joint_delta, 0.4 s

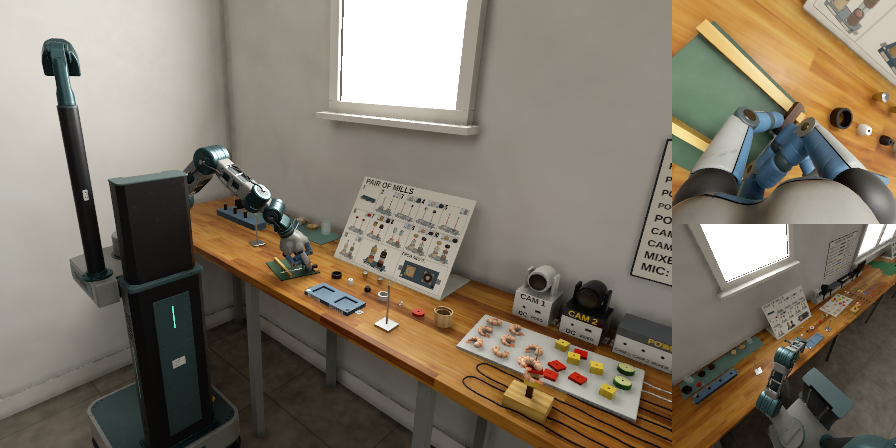R joints 89 70 41 91 -25 27 53, -366 -463 883, -14 -45 -88, -96 29 0, 9, tips 0 -14 158, -23 0 98, 0 14 158, 14 0 132. Torso joints 590. Base. Camera -1471 504 1558, 66 -67 -33, -71 -71 2

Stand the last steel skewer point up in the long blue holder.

R511488438484476584526491t500504498i499500501m500494497r503500498 B500500500
